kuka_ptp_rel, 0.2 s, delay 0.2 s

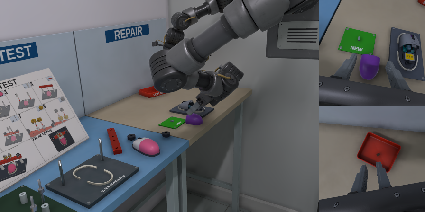R joints 87 30 -112 69 -45 -6 -62, 711 -281 112, 41 10 -91, 23 -97 0, 20. L joints 59 7 -126 115 45 -99 -104, 412 -1 58, 68 -9 -73, -13 -99 0, 65. Torso joints 802. Base. Camera 5 1054 474, 45 -83 -33, -89 -46 -5

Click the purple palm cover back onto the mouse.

L: PTP_REL {A1 -0.89, A2 0.15, A3 0.16, A4 -1.16, A5 -0.20, A6 1.05, A7 -0.13}
